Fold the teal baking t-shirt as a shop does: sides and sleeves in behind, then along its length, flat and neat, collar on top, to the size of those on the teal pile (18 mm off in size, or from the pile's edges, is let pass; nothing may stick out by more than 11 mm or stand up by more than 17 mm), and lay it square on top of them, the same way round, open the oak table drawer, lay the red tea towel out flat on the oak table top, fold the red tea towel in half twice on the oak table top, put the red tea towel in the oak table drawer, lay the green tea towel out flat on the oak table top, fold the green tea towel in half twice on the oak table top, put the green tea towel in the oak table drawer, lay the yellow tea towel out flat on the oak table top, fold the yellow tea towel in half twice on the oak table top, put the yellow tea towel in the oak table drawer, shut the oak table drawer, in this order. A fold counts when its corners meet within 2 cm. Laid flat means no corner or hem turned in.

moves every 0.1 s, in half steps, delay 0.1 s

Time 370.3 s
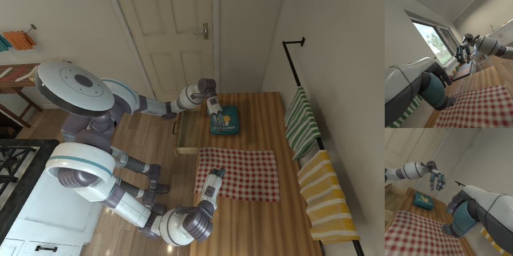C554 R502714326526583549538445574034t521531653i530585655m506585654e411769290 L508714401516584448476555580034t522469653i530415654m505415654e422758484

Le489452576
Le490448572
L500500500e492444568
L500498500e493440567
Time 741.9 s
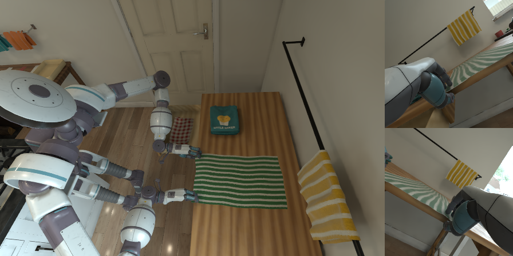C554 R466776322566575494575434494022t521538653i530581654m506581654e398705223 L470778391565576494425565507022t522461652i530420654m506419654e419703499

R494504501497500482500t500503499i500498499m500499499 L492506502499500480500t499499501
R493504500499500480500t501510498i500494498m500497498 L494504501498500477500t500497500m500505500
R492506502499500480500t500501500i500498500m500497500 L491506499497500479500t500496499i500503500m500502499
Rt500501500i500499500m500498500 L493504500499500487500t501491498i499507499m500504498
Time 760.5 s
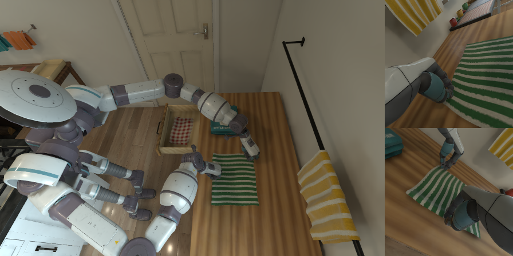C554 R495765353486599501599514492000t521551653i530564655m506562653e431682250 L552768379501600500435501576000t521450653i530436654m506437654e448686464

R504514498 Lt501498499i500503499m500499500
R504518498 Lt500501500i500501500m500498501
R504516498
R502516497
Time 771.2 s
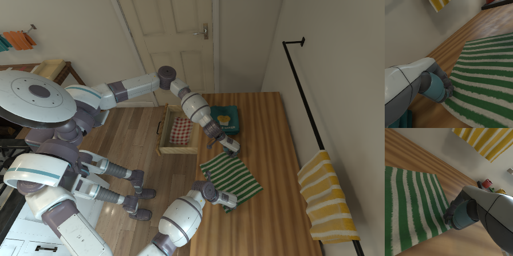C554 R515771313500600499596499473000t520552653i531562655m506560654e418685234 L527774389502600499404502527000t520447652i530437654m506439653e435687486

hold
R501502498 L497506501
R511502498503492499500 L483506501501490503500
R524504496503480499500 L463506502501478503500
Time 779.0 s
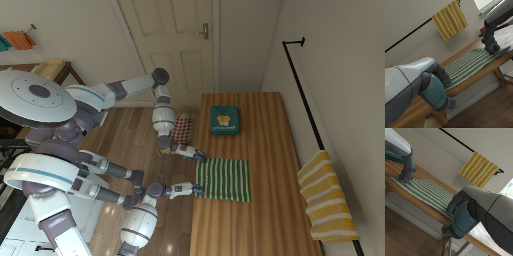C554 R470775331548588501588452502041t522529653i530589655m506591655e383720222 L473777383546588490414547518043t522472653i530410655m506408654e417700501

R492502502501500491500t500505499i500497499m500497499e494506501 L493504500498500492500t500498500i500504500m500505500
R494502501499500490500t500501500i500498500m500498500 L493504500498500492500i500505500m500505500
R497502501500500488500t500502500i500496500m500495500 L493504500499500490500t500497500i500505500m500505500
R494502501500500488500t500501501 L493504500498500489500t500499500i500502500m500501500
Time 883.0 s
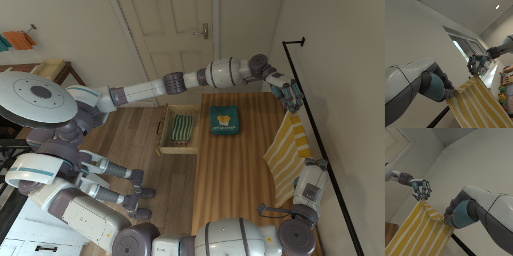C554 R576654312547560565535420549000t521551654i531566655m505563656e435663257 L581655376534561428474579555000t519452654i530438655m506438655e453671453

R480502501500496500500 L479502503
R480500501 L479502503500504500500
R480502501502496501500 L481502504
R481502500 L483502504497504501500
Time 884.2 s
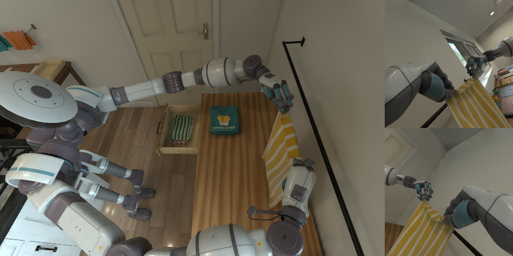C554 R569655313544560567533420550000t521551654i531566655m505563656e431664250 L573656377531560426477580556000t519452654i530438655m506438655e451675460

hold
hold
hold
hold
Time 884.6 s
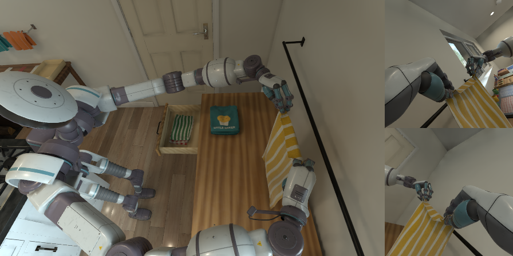C554 R569655313544560567533420550000t521551654i531566655m505563656e431664250 L573656377531560426477580556000t519452654i530438655m506438655e451675460

hold
hold
hold
hold
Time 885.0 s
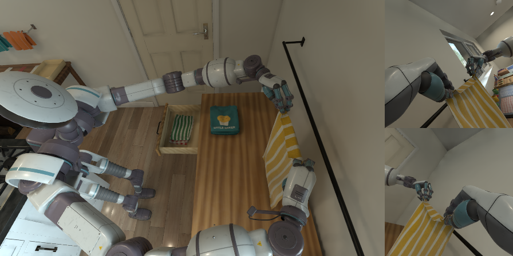C554 R569655313544560567533420550000t521551654i531566655m505563656e431664250 L573656377531560426477580556000t519452654i530438655m506438655e451675460

hold
R497500501500498500500 L497500501
R493502500 L493502500500502500500
R487504501500498500500 L487504501
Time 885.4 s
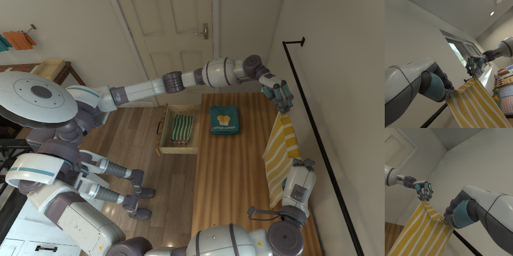C554 R569655313543560567533420550000t521551654i531566655m505563656e431664250 L573656377531560426477580556000t519452654i530438655m506438655e451675460

R483504501500498500500 L483504501502502501500
R480504501499496502500 L480502501502504501500
R480502501 L480502501
R480504501499498502500 L481504504502502501500
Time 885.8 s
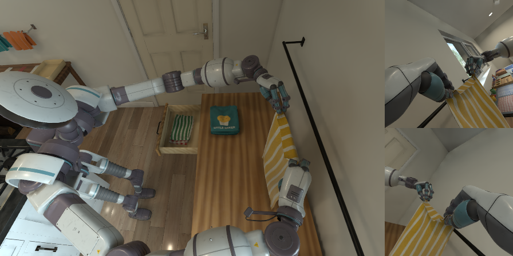C554 R565656313541561568532421552000t521551654i531566655m505563656e428665246 L569657377529561426478579557000t519452654i530438655m506438655e449677464

R480506501497496501500 L479504503502504501500
R479504503 L478504500
R480504501 L480506501502504501500
R481504500499496502500 L483506504
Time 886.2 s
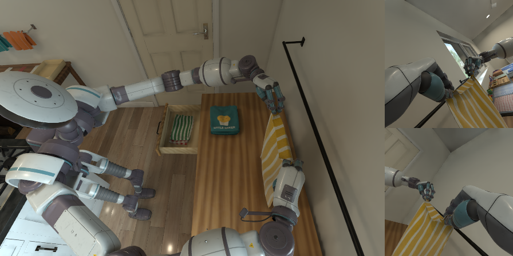C554 R561656314540562567532421553000t521551654i531566655m505563656e426665243 L565658378527562426478579558000t519452654i530438655m506438655e448678467

R483504501 L484504502502502501500
R487504501 L487504501502504501500
R490504501499498502500 L490502501
hold
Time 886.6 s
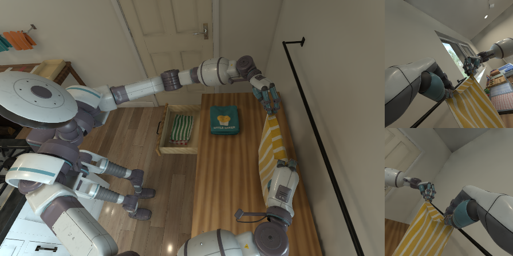C554 R557658314539563568531422554000t521551654i531566655m505563656e424666240 L561659378525563427479578559000t519452654i530438655m506438655e446679470

R498500499500498500500
hold
hold
hold
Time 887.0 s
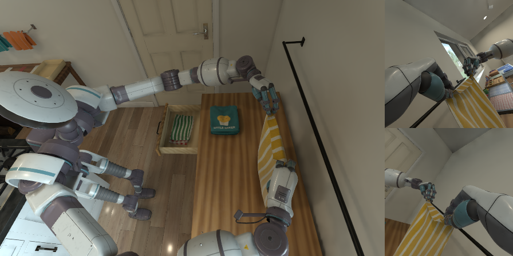C554 R556658314538563568531422555000t521551654i531566655m505563656e424666240 L561659378525563426479578559000t519452654i530438655m506438655e446679470

hold
hold
hold
hold
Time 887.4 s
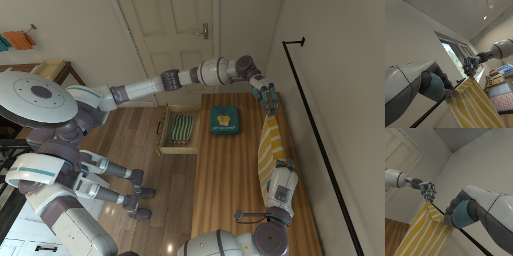C554 R556658314538563568531422555000t521551654i531566655m505563656e424666240 L561659378525563426479578559000t519452654i530438655m506438655e446679470

hold
hold
hold
R487514501 L487514501503502499500e493516507
R472532503497498501500 L472532503
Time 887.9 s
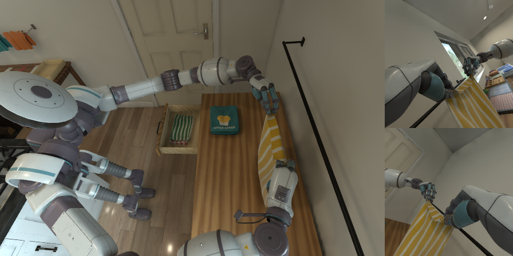C554 R556658314538563568531422555000t521551654i531566655m505563656e424666240 L561659378525563426479578560000t519452654i530438655m506438655e446679470

R455550504496496502500 L455552504503504502500
R442560505496494502500 L442560505503506502500
R435568505496494502500 L438568508504506500500
R436568504496494502500 L436570507504506500500
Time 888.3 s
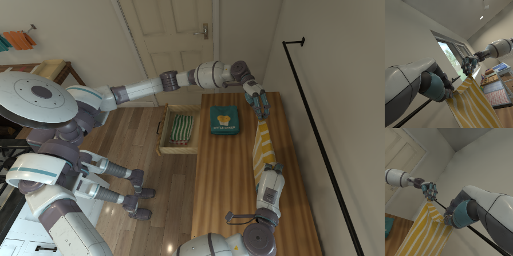C554 R548668315535565567530424557000t521551654i531566655m505563656e418671233 L552669379523565428480576562000t519452654i530438655m506438655e441687478

R437570505496492502500 L437570505503506502500
R437572505496492502500 L439572506503508502500
R437570505496494502500 L439572506505508503500
R437568505495494504500 L437570505505506503500
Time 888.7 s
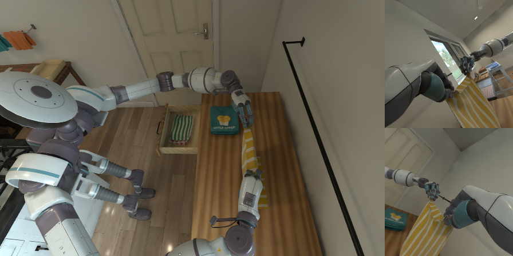C554 R534683316532567567529426561000t521551654i531566655m505563656e408678224 L538684380520568429483574565000t519452654i530438655m506438655e432695488

R436568507495492504500 L437568505505506503500
R436568507496492502500 L439570506504508500500
R437570505496494502500 L439572506504508500500
R437570505496494502500 L437572505505506503500
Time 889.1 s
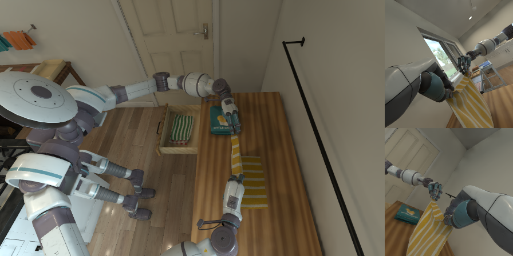C554 R518700318528570565527429565000t521551654i531566655m505563656e397684217 L522701382516571431485571569000t519452654i530438655m506438655e421703497

R437568505496492502500 L437570505505506503500
R436566507496492502500 L437570505506508502500
R437568505495494504500e464512482 L439572506504508500500
R436570507495494504500e468510484 L439572506504506500500
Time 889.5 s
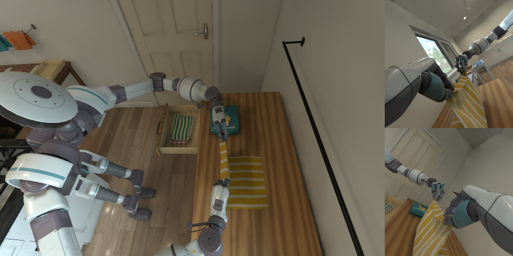C554 R506713319525573564525431568000t521551654i531566655m505563656e391688213 L510715383512573433487568572000t519452654i530438655m506438655e414706502

R436568507496494502500e468512484 L439572506505506503500
R436570507496494502500 L439570506505506503500
R437568505496494502500 L437570505506506502500
R436568507496492502500 L437570505506506502500
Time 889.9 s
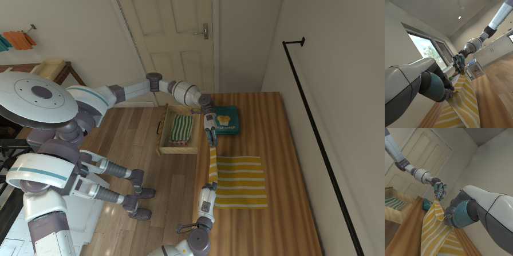C554 R492728320521575563524434571000t521551654i531566655m505563656e383691210 L496730384509575435489566575000t519452654i530438655m506437655e405711508

R437568505494492501500 L437570505504508500500
R436568507494494501500 L437570505504508500500
R437568505496494502500 L439570506506506502500
R437570505495494504500 L439570506506506502500
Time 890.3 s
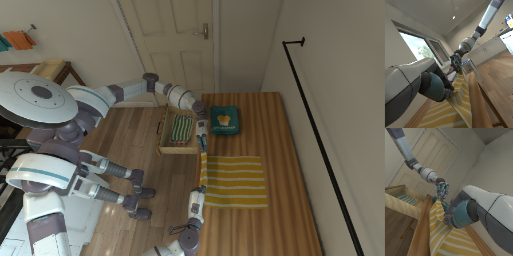C554 R478743321518577561521437575000t521551654i531566655m505563656e376694208 L483745385506578437493563577000t519452654i530438655m506437655e397713512

R438568508493494503500 L439570506504506500500
R439568506494494501500 L439570506504506500500
R442562505496494502500 L443566504504506500500
R447556504496494502500 L448558502504504500500
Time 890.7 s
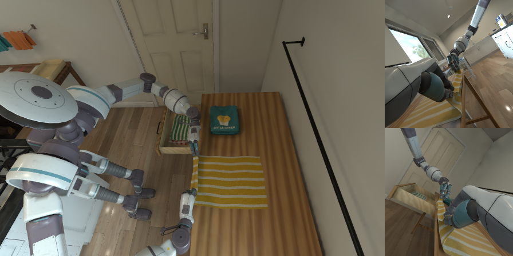C554 R465759323514580558519440578000t521551654i531566655m505563656e370698206 L469761387503580440496560580000t519452654i530438655m506437655e389716515

R457546503 L457548503504504500500
R466538504497496501500 L466538504503504502500
R475528503 L477528502
R484518502 L484520502502502501500
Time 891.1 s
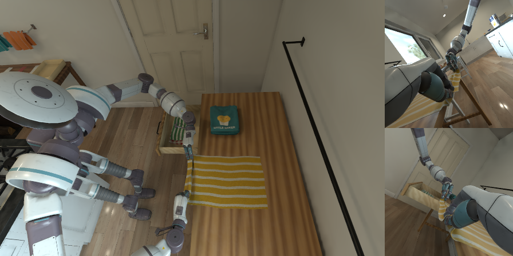C554 R455769324512581557516442580000t521551654i531566655m505563656e367700206 L459771387501581442498558581000t519452654i530438655m506437655e385718516

R490510501 L492510502
L497502501
hold
hold
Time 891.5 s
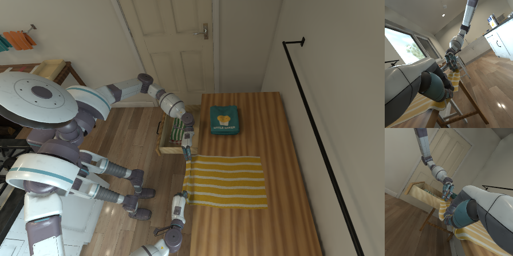C554 R452772324511582557516442580000t521551654i531566655m505563656e366701206 L457774388500582442499558582000t519452654i530438655m506437655e384718516

R497504501 L497504501
R494508501 L493508500
R493510500t502516494i498490496m501495497 L492510502t504483494i499509496m500504497
R494508501t501508497i499494498m501498498 L493508500t503490497i499503498m500501498
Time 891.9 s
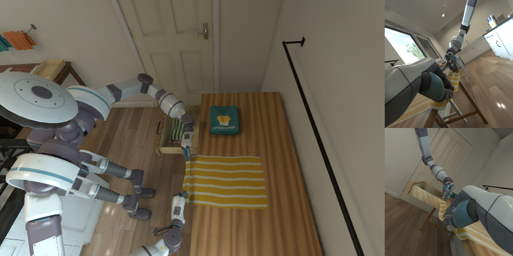C554 R452773324511582557516442580000t521551654i531566655m505563656e366702206 L456775388500582442499558582000t519452654i530438655m506437655e383718516

R498504503t501498499i499501499m501504499 L497504498t502500499i500495500m500495499
R500500504t501501499i500498499m501501499 L499500494t503498500i500498500m500499500
R501498506t501498499i499502499m501504499 L500498493t503502500i500496500m500496500
R501498506t502499500i500501500 L500498493t503501500i500497499m500498500
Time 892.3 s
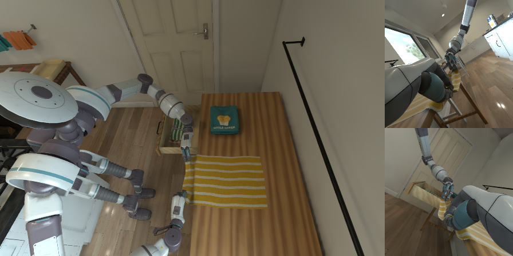C554 R451774325511582557516442580000t520549653i530567655m506566655e365702206 L455776387500582442499558582000t520451653i530433655m506434655e383719516

R501498506t502496500i499505500m500505500 L502498494t502505500i499494499m500495500
Rt501493500i500508500m500507500 Lt501508500i500492500m500493500
R501498498t500490500i500510500m500509500 L501500503t499510500i500491501m500490500
R499498490t500491500i500509500m500509500 L500500512t499509500i500492501m500491500
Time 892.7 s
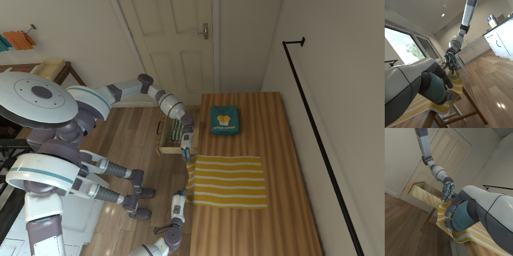C554 R451773325511582557516442580012t522542653i530575654m506574654e366702206 L455775386500582443499557582013t522459653i530425655m506426655e384719516

R498500477 L501498524
R497500467t500497500 L503498533i500498500
R498500463 L503500535
R497500465 L503500535
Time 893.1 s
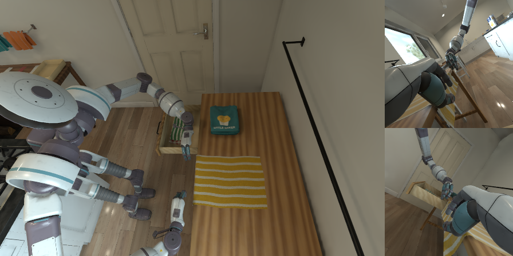C554 R451773320511582557516442580023t522536653i529580654m506580654e364701205 L456775392500582442499558582024t521464653i530420655m506420655e382717518

R497500472 L505500529
R499500480 L503500521
R500500488 L501502510
R500500496
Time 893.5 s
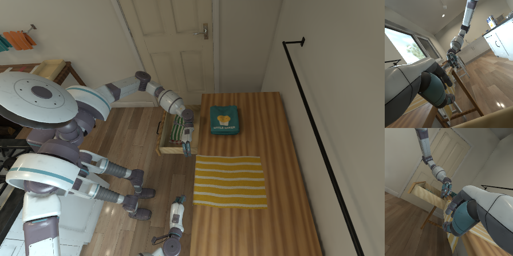C554 R450773315511582557516442580023t522536653i529580654m506580654e361699204 L456775397500582442499558582024t521464653i530420655m506420655e380715520

L500500500
hold
hold
R500478500501508498500t500499500i500501500m500501500 L500478500499494497500t500501500i500499500m500499500
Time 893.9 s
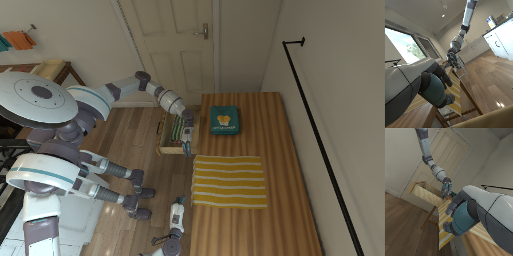C554 R450773314511582557516442580023t522536653i529580654m506580654e361699203 L456775398500582443499557582024t521464653i530420655m506420655e379715520

R503456499503516495500t500498500m500502500 L503456499496486495500
R506446499503518492500 L506446499494484494500t500501500m500499500
R509452501503518495500i500501500m500502500 L508452498494482494500
R518458502503520495500 L517456496494482494500t500501500i500499500m500499500
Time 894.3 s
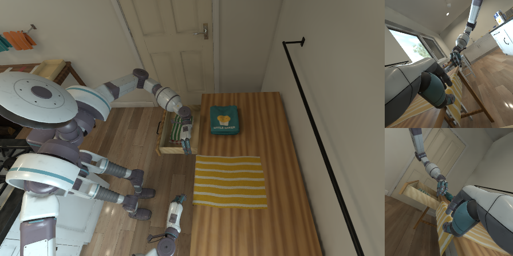C554 R452764314520580556522440577026t522535653i530581654m506581654e356696201 L458766397509580441493560580026t521465653i530419655m506419655e377711523

R525460502503520495500t500499500i500502500 L522460495493482496500
R528460501503520495500i500501500 L528460494493480496500t500502500i500498500m500499500
R531460501503520495500t500498500i500501500m500501500 L529462492493480496500t500501500i500499500
R535464501503520495500 L531464492492480497500t500502500i500499500m500499500
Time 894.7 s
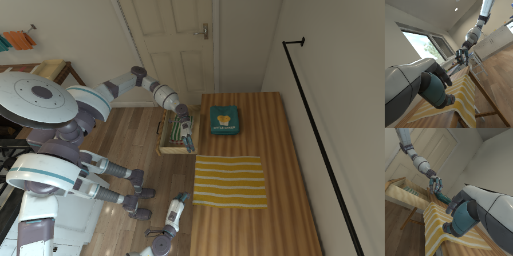C554 R458755314531578554532438572028t521534653i530583654m506582654e352693200 L463757396520577440484563576028t521466653i530418655m506418655e374708525

R538466503503520495500i500501500m500501500 L537464491492480497500t500501500
R542470501502520497500m500501500 L541468491493480496500t500501500i500499500m500498500
R547470501502520497500t500499500i500502500m500501500 L543470489494478498500m500499500
R548472503502520497500i500501500 L545472486494478498500t500501500i500498500m500498500
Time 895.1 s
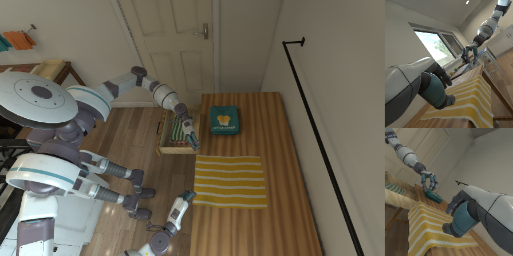C554 R467748314540576550540436565030t521533653i530583654m506584654e353693200 L472750394530574440474567569030t521467653i530417655m506417655e375708525

R550474504501520498500t500498500i500501500m500501500 L547474485494478498500i500499500m500499500
R553478503501518498500i500501500m500501500 L549478486494480501500t500502500i500499500
R554480504501518498500m500502500 L552480486494480501500t500501500
R557484504500520500500m500501500 L555482485494478501500t500502500i500499500m500499500
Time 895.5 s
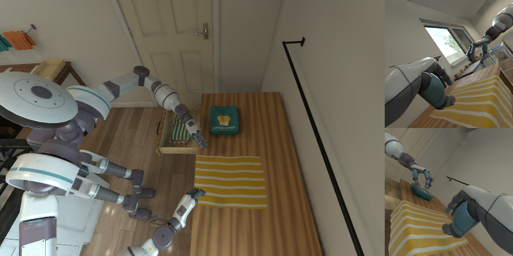C554 R478742315548575545548435558033t521531653i530585654m506585654e358693201 L483744391539572442463570562033t521469653i530416655m506415655e380706523

R559486505501520503500t500499500i500501500m500501500 L555486485496478502500t500501500
R560486503501520503500 L556488486498480503500t500502500i500498500m500498500
R561490501501520503500t500498500i500502500m500501500 L557490485498480506500t500501500i500499500m500499500
R560496503500520504500i500501500m500501500 L557494485498480506500t500501500i500498500m500499500
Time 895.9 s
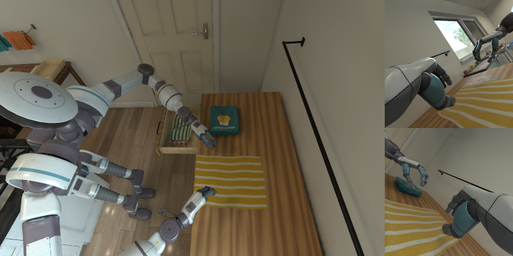C554 R491739315552576539557435550035t521530653i530586654m506586654e367691203 L496742388545571446452570553036t521470653i530414655m506414655e391701521

R560498503500520504500i500501500m500502500 L557496485498480506500i500499500e558466476
R562500504498518506500m500501500 L557500485499480509500t500502500m500499500e561466472
R562502504500518507500t500499500i500501500m500501500 L559500483501480510500t501501500e557472470
R560506503499520509500 L557506485502482511500t501502500i500499500m500498500e557474467
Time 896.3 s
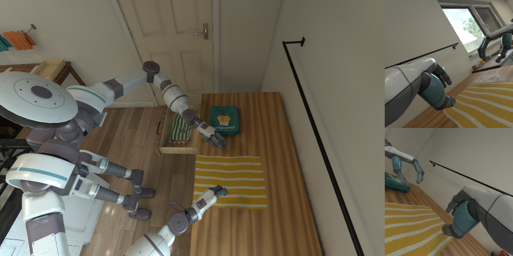C554 R505739315554578532567438541038t521529653i530587654m506588654e378690207 L509741385548573452441568544038t521471653i530413655m506413655e404695515

R560508503498520511500t500498500i500502500m500501500 L557506485504482512500t500501500m500499500
R559510505498518511500i500501500m500501500 L556510484504482512500t500501500i500498500m500499500
R554512501498516511500 L550510485504484512500t500501500
R532508502497512508500 L530508491505490508500
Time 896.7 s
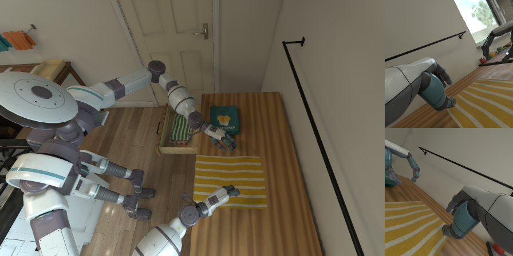C554 R517741316551582524576444532041t521527653i530589655m506589654e390688213 L521743382547578460430561537040t521472653i530412655m505412655e416690508

R511502502 L509502497
hold
hold
hold
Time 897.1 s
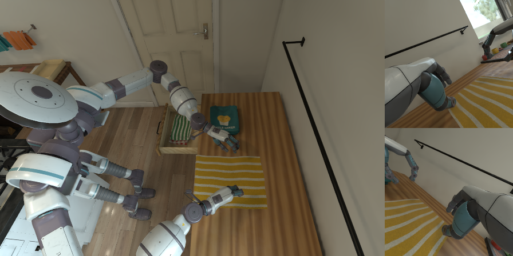C554 R520742316550584521579446529041t521527653i530589655m506589654e394687215 L523744381547580463428559536041t521473653i530411655m505412655e419688505

hold
R501502498 L503502499
R501502498
R501500498 L501500498
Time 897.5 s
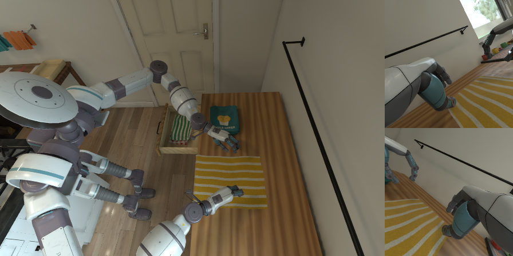C554 R520742315550584521579446529041t521527653i530589655m506589654e394688215 L524744381547580463428559536041t521473653i530411655m505412655e420688505

hold
hold
hold
R522508502498506506500i500501500m500501500 L520508494502492508500t500501500m500499499
R546518503499514513500t500499500 L542516487505486515500e544474462
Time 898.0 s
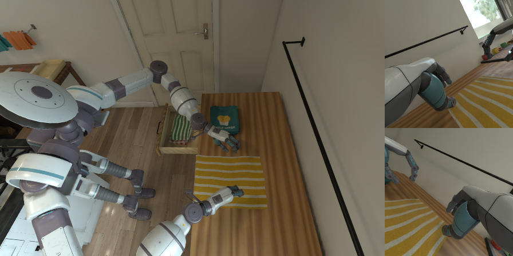C554 R521742315550584521579446529041t521527653i530589655m506589654e396687216 L524745381547580463427558535041t521473653i530411655m505412655e421687503

R557524504497518515500 L553522484506484516500t500501500i500499500m500498500e552466453
R554528501496518517500t500498500i500501500m500501500 L552526486508484517500t500501500e551466450
R547526504495518518500i500501500m500501500 L546526487510484518500t500501500e552466445
R543526504495518518500i500502500m500502500 L541524488510484521500t500501500
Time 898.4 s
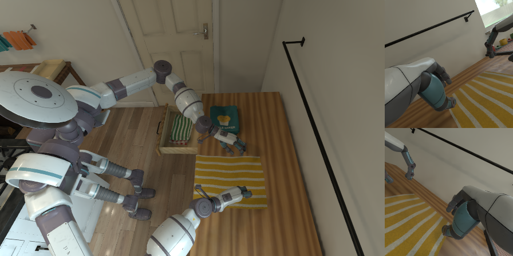C554 R532748316541590514588457519043t521526653i530590655m506590655e408684225 L535750378540587472417547529043t521474653i530410655m505410655e433681492

R540530504497516519500i500501500m500501500e552482545 L538528489512484522500t500502500i500499500m500499500
R539534502496516521500t501498500i500501500m500501500e552480548 L536532488512484522500t500501500
R535536501495518523500e550480549 L534536488512486522500t500502500i500498500m500498500
R529538502495518523500i500501500m500501500e547488552 L530538491514486523500t500501500m500499500
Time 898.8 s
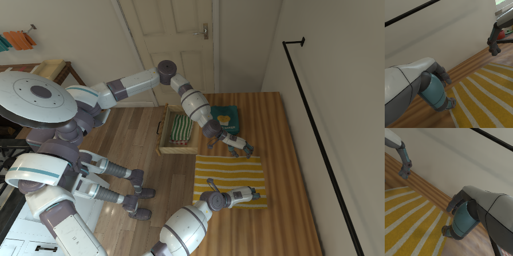C554 R539754316530595509595469510046t521525653i530591655m506591655e416681233 L542756377529594482408533523046t521475653i530409655m505409655e440675482

R527538503494516525500t500499500i500501500m500501500 L524538492514486526500t500502500m500499500
R522540502495516526500t500499500i500502500m500502500 L520540491514486526500t500501500
R516548501494516527500i500501500m500501500 L516546494516486527500t500501500i500499499m500499500e533488426
R513548501494516527500 L513544494514486526500e529492429
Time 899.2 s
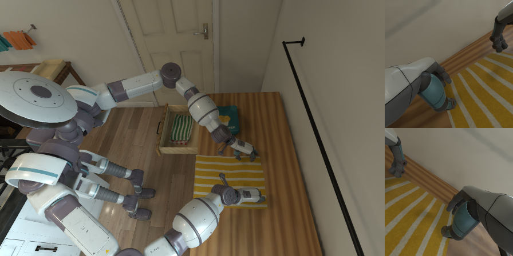C554 R544763316513599503599487498048t522524653i530593655m506593655e426679244 L547765375512599493402513515048t521476653i530408655m505408655e448671468

R508528503496510517500 L505528496508492517500
R502508501 L501508498
hold
hold
